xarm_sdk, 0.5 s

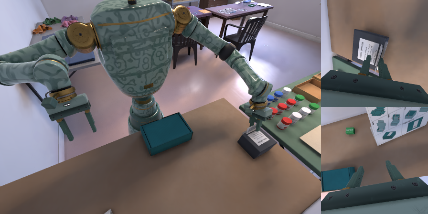R 407 -345 313, 48 0 -88, -1 -100 0, 64. L 596 381 108, 36 0 -93, -93 2 -36, 22. Base. Camera 778 -225 723, -62 29 -72, 45 89 -2
right.set_servo_cartesian([407.4, -345.0, 312.5, -179.8, -28.7, -0.4])
right.set_gripper_position(493)
left.set_servo_cartesian([596.2, 380.9, 108.0, -158.7, 0.4, -90.8])
left.set_gripper_position(172)
base.move(0.0, 0.0, 0.0)

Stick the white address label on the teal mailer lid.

left.set_servo_cartesian([585.2, 381.3, 112.7, -158.6, 0.4, -90.9])
left.set_gripper_position(3)
base.move(-0.1, 0.0, 0.0)
